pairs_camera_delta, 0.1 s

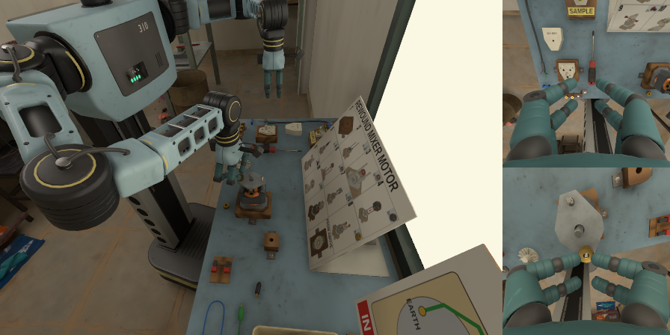R -48 27 666, 8 71 70, -34 68 -65, 11, tips 19 -14 109, 19 13 108, -19 15 109, -19 -15 109. L 76 -257 780, 7 71 70, -10 70 -70, 25, tips 19 21 131, 19 -21 131, -19 -21 131, -19 21 131. Base. Camera 619, -7 -71 -70

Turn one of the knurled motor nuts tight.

R: position x=+0 y=+9 z=-9 rotation rx=-2.8 ry=-27.0 rz=-26.6 grip=+1 thumb thumb_x=+0 thumb_y=-1 thumb_z=+0 index index_x=+0 index_y=+1 index_z=+0 middle middle_x=+0 middle_y=+0 middle_z=-1 ring ring_x=+0 ring_y=+0 ring_z=-1 | L: position x=+0 y=+0 z=+0 rotation rx=+0.1 ry=+0.0 rz=+0.0 grip=-1 thumb thumb_x=+0 thumb_y=+0 thumb_z=+0 index index_x=+0 index_y=+0 index_z=+1 middle middle_x=+0 middle_y=+0 middle_z=+0 ring ring_x=+0 ring_y=-1 ring_z=+1 | base forward=+0 left=+0 turn_left=+0.0
